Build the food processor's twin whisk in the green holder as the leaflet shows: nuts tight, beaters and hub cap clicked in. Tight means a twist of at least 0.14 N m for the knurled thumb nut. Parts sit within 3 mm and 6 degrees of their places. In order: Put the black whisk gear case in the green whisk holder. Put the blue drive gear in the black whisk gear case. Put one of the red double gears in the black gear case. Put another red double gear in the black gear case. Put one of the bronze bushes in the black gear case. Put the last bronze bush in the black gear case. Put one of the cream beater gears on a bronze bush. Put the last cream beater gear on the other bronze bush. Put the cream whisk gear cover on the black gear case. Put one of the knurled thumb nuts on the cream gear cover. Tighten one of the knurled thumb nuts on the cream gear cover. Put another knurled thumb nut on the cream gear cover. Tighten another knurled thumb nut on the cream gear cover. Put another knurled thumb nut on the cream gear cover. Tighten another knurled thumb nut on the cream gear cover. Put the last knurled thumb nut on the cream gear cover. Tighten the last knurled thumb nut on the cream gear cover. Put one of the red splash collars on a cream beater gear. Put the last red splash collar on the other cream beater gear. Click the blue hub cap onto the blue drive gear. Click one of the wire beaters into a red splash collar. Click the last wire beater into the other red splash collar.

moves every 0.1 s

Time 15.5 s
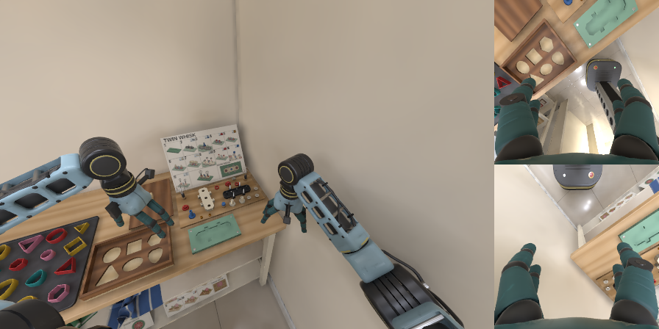C538 R534623334500600500403500525112t519434631i519566631m481566631r481434631e573595273 L433603319500600500597500475112t519566631i519434631m481434631r481566631e381562264 E515538

R501499499 L501499498
B501501503
B503505511
B506511522
R498500499 B509516534
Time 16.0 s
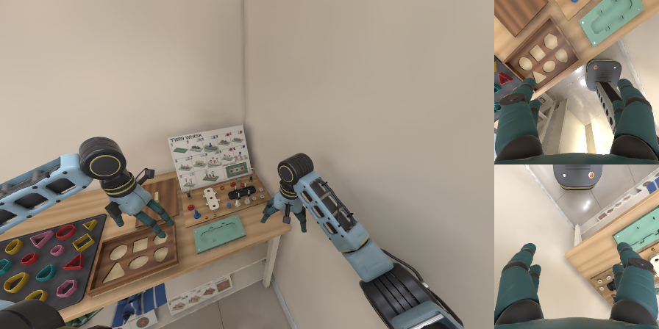C538 R534623335499600500403500525112t519434631i519566631m481566631r481434631e573595273 L433603319500600500597500475112t519566631i519434631m481434631r481566631e381562266 E514538

B512521544
B515525553
B517529561
B518533568
B519536574
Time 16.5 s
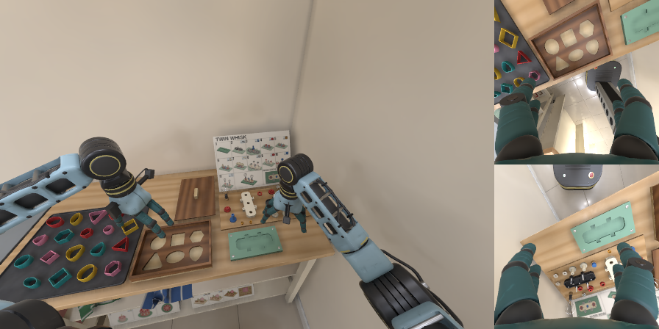C538 R534623334500600500403500525112t519434631i519566631m481566631r481434631e575595270 L433603319500600500597500475112t519566631i519434631m481434631r481566631e383562266 E514538

B520537577
B521538579
B521538580
B520538579
L501499498 B519537575
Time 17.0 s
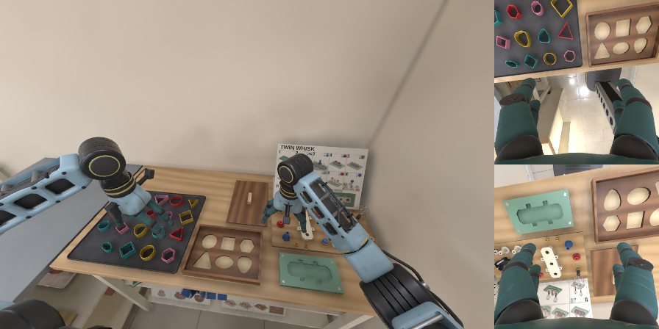C539 R534623333500600499403500525112t519434631i519566631m481566631r481434631e576595269 L433603318500600500597500475112t519566631i519434631m481434631r481566631e384562265 E515538

B518534570
B517531565
B515527558
B513523548
B511518538
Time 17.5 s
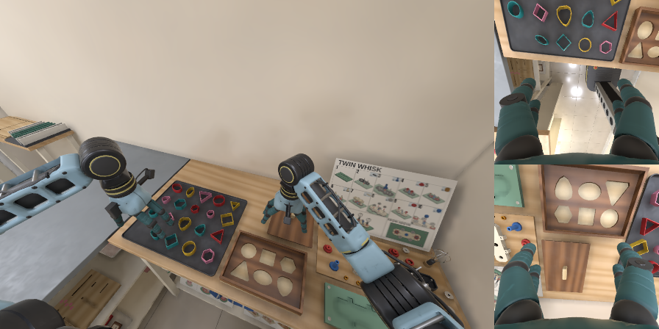C539 R535623333500600499403500525112t519434631i519566631m481566631r481434631e575595271 L434603318500600500597500475112t519566631i519434631m481434631r481566631e384562264 E515538

B508513528
B505507517
hold
hold
B500500500
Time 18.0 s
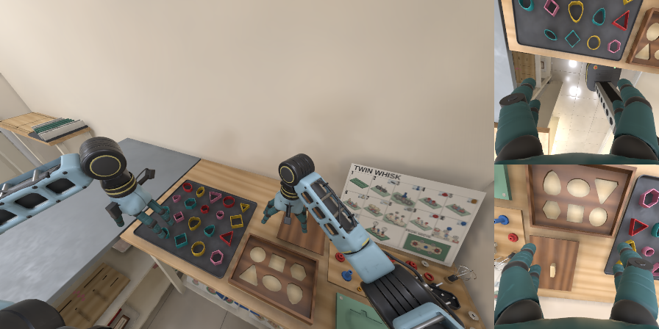C538 R534623334500600500403500525112t519434631i519566631m481566631r481434631e573595273 L433603319500600500597500475112t519566631i519434631m481434631r481566631e381562264 E515538

E490502
E467506
E436511
E403517
E375522
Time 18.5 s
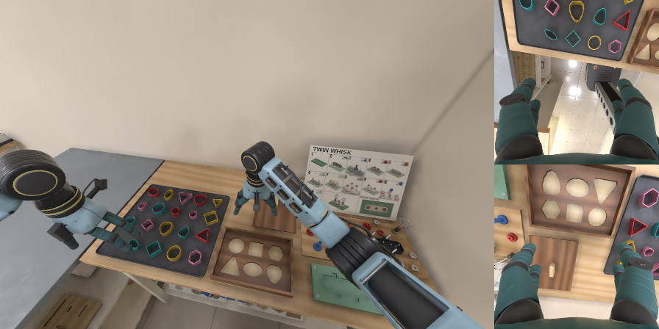C541 R511622338500600500400500504112t519434631i519566631m481566631r481434631e562594288 L416603302500600500600500496112t519566631i519434631m481434631r481566631e377561237 E502540

E356525
E349526
E353525
E369523
E395518
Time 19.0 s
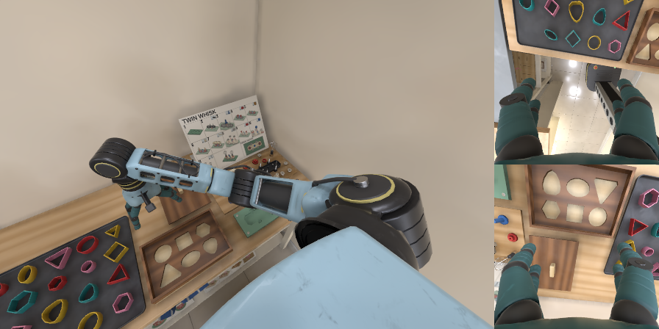C549 R429620310500600500430500429112t519434631i519566631m481566631r481434631e500592314 L391600216500600500570500571112t519566631i519434631m481434631r481566631e413559143 E454549

E429512
hold
hold
hold
hold
hold
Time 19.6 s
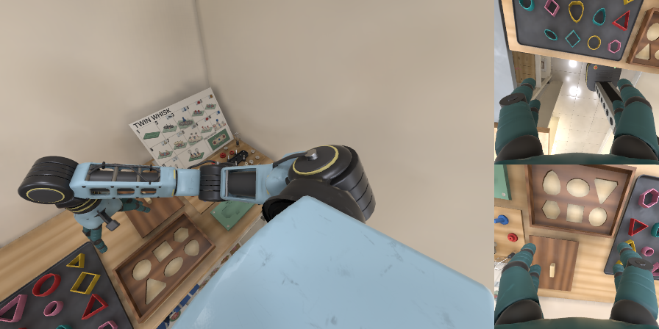C551 R415619296500600500444500417112t519434631i519566631m481566631r481434631e485591312 L396599195500600500556500583112t519566631i519434631m481434631r481566631e431558129 E444551

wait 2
R501500501
R498501502501502502500
R492503504503506506500
R485505508505511511500e503501503
R477507512507516517500e505502506
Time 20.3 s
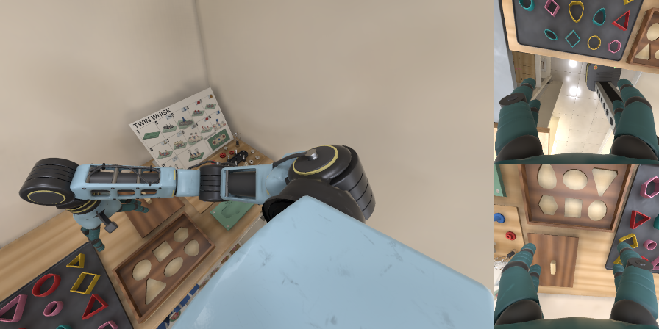C551 R412620297495600503439499420112t519434631i519566631m481566631r481434631e486591313 L396599195500600500556500583112t519566631i519434631m481434631r481566631e431558129 E444551

R470506515508519523500e507502508
R463504518509522530500e509504509
R457500519508522536500e511504510
R454494516505521542500e513505511
R453487510502516547500e515506512
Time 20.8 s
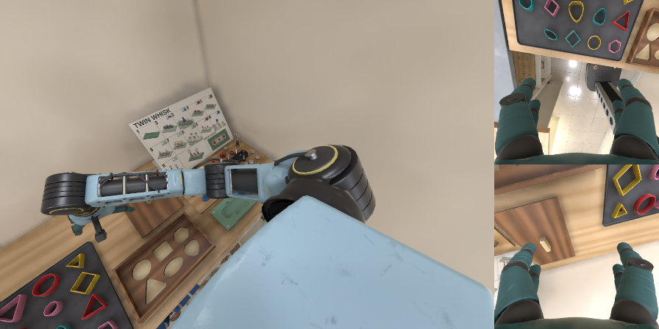C551 R394621305457588521422476442112t519434631i519566631m481566631r481434631e489592316 L396599195500600500556500583112t519566631i519434631m481434631r481566631e431558129 E444551

R455480500498510551500e517506514
R461474485493501553500e519507515
R471471469491489551500e521504518
R485466468505471545500e523492530
R500450490517463541500e529477546
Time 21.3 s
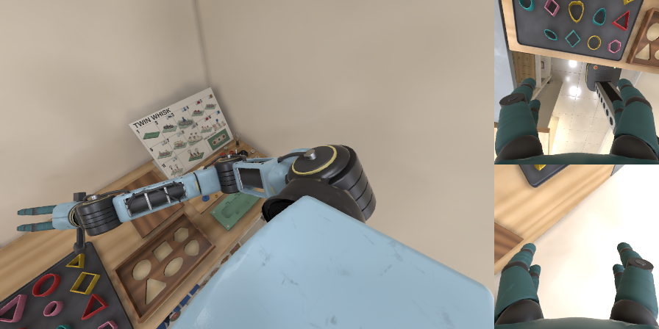C551 R377610298409538515460427444112t519434631i519566631m481566631r481434631e496593323 L396599195500600500556500583112t519566631i519434631m481434631r481566631e431558129 E444551

R517431516516462538500e540466556
R535423530508462530500e549461556
R554432529504460517500e555460549
R569454524507460502500e560459540
R580481524512463487500e563458531
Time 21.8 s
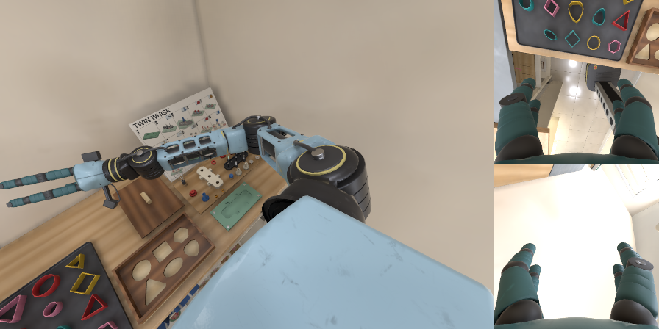C551 R391581305407501464526433430112t519434631i519566631m481566631r481434631e517576345 L396599195500600500556500583112t519566631i519434631m481434631r481566631e431558128 E444551

R588503531517471473500e563461521
R594520543519481462500e563461513
R598530557522492455500e561464505
R600532568522504451500e556465499
R602527575523513451500e553469493
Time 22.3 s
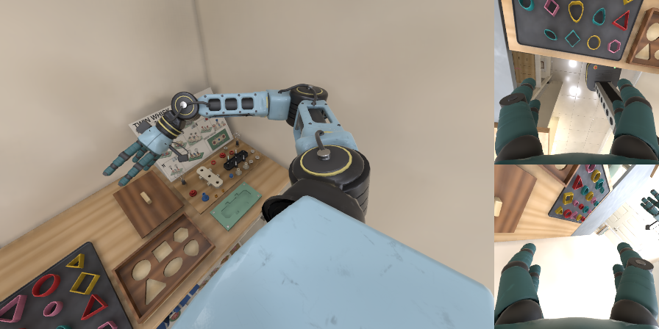C551 R431589324433556451511442419112t519434631i519566631m481566631r481434631e545560351 L396599195500600500556500583112t519566631i519434631m481434631r481566631e430558128 E444551

R601519576522522453500
R599510572521527457500
R593502564520529462500
R584495554518528468500
R572491543515526474500
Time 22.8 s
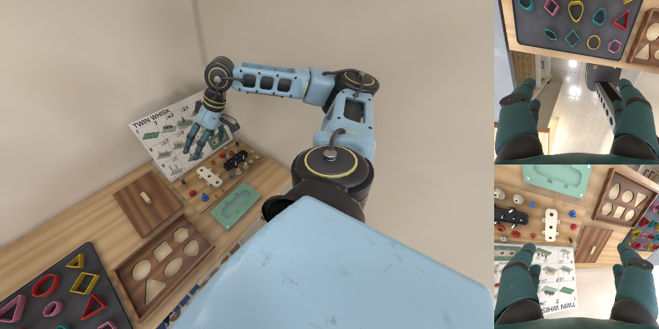C551 R473595355470595492453478414112t519434631i519566631m481566631r481434631e564550345 L396599195500600500556500583112t519566631i519434631m481434631r481566631e430558128 E444551

R558490532512522480500
R541491521509516486500
R525494512506510491500
R512497505
hold
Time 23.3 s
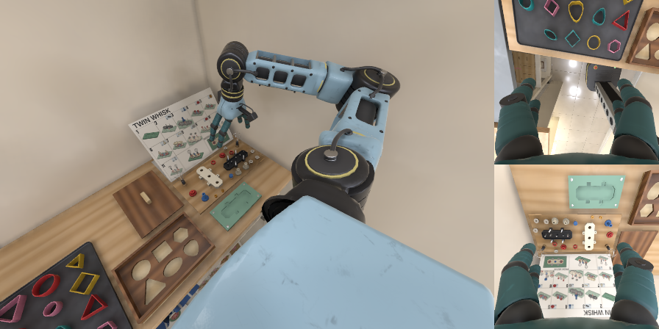C551 R490592365489599509432499426112t519434631i519566631m481566631r481434631e570548342 L396599195500600500556500583112t519566631i519434631m481434631r481566631e430558128 E444551

hold
hold
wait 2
R502499498
hold
hold
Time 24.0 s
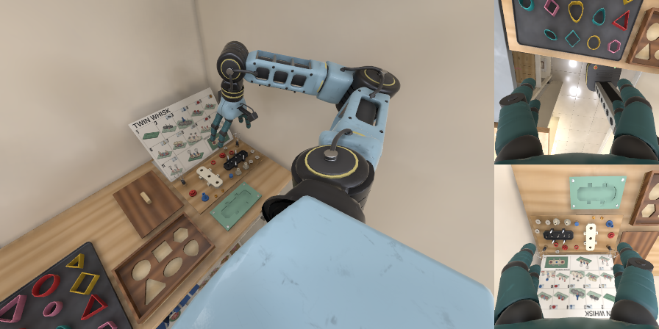C551 R490592364490599509432500426112t519434631i519566631m481566631r481434631e570548342 L396599195500600500556500583112t519566631i519434631m481434631r481566631e430558128 E444551

hold
R501509506500493500500t500503500i500497500m500497500r500504500
R501519514499484499500t500512500i500488500m500488500r500512500
R501534524499473498500t500512500i500488500m500488500r500512500
R501544531499464497500t500511500i500489500m500489500r500511500
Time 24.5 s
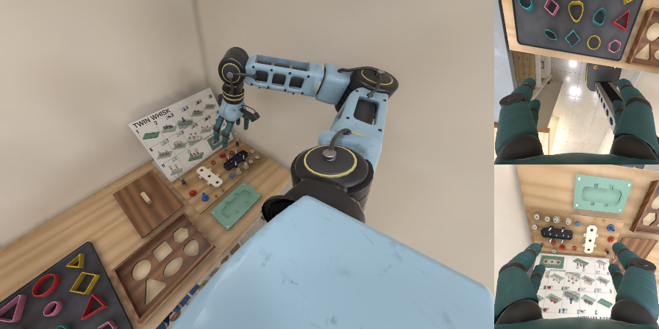C551 R490598369490599506445500417096t519444631i519557632m481557632r481443632e569548343 L396599195500600500556500583112t519566631i519434631m481434631r481566631e430558129 E444551

R502552537499457497500t500511500i500489500m500489500r500511500
R503557540499454497500t500511500i500489500m500489500r500511500
R505559540500452497500t500511500i500489500m500489500r500511500
R506559540502452496500t500504500i500490500m500490500r500510500
R507559540503451496500t500504500i500496500m500496500r500504500
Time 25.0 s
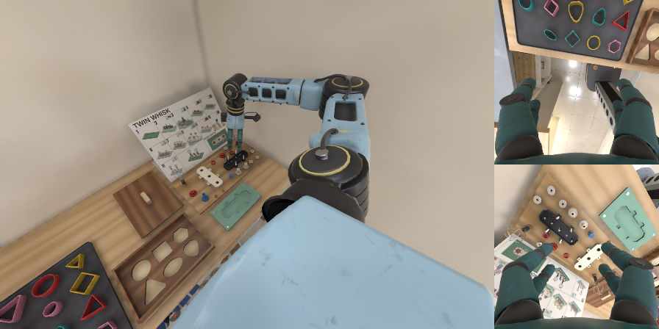C551 R491622385493600498510499400066t519459631i519541632m481541632r481459632e560555347 L396599195500600500556500583112t519566631i519434631m481434631r481566631e430558128 E444551

R507559540503452496500t500504500i500496500m500496500r500504500
R508557537503455497500i500495499m500495499r500505499
R508552532504459497500t500512498i500481497m500481497r500519497e466521506
R507542522504470498500t500504499i500494499m500494499r500506499
R504531512503481499500t500498500i500504500m500504500r500496500
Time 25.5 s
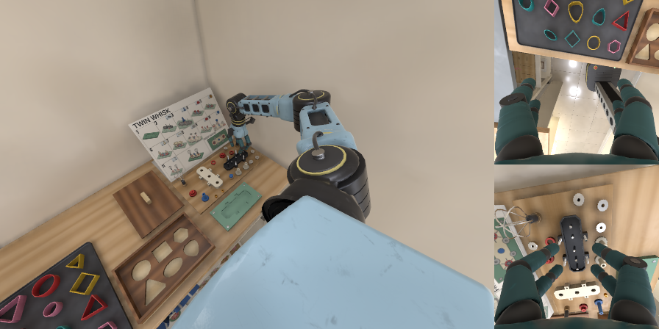C551 R494646400499600498567499426043t519469630i519528630m481528630r481472630e545565350 L396599195500600500556500583112t519566631i519434631m481434631r481566631e430558128 E444551

R502518504t500494501r500491501
R501508501502496500500
hold
R501500499
hold
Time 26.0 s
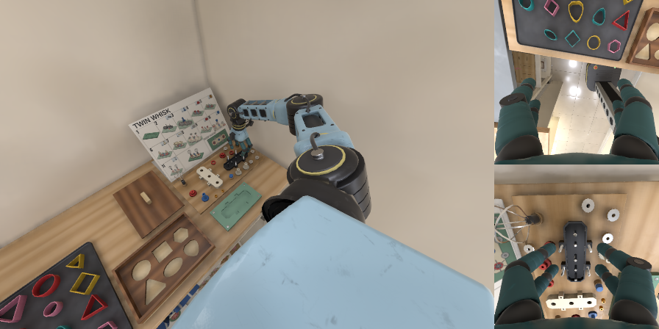C551 R494651402500600500573500432057t519463631i519537631m481537631r481463631e543566350 L396599195500600500556500583112t519566631i519434631m481434631r481566631e430558128 E444551

R501500499
R500505500
R500511500500501500500
R499519500
R500523500
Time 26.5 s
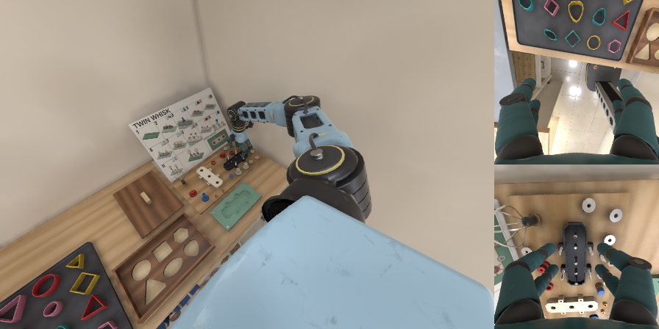C551 R494654402500600500573500431058t519463631i519537631m481537631r481463631e541568350 L396599195500600500556500583112t519566631i519434631m481434631r481566631e430558128 E444551

R500524500
R500522500
R501517500
R501512499
R501507499
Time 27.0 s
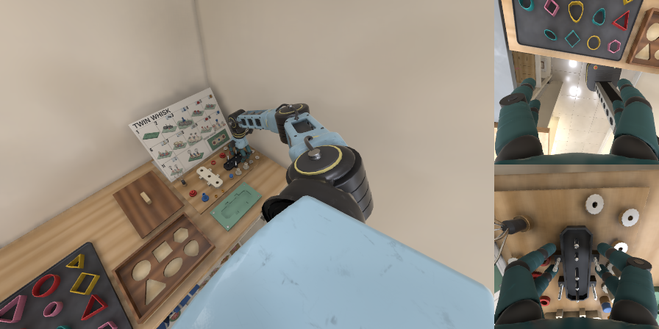C551 R494663402500600500573500431058t519463631i519537631m481537631r481463631e536573349 L396599195500600500556500583112t519566631i519434631m481434631r481566631e430558128 E444551

hold
hold
hold
Rt500505500i500495500m500495500r500505500
hold
Rt500505500i500495500m500495500r500505500
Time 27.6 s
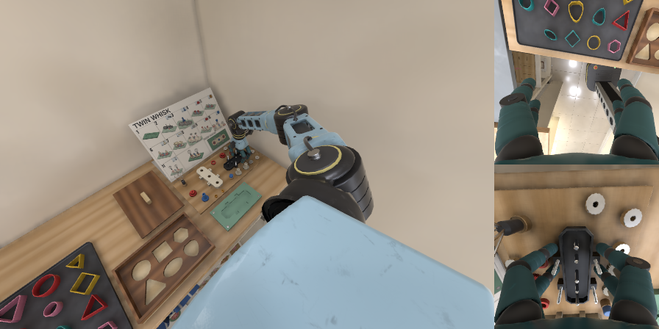C551 R494664402500600500572500431051t519467631i519534631m481534631r481466631e536574349 L396599195500600500556500583112t519566631i519434631m481434631r481566631e430558128 E444551

Rt500505500i500495500m500495500r500505500
Rt500505500i500495500m500495500r500505500
Rt500505500i500495500m500495500r500505500
Rt500501500i500501500m500501500r500505500
Rt500507498i500491498m500491498r500509498
Rt500513496i500480495m500480495r500519495
Rt500518494i500471491m500471491r500526491
Rt500517495
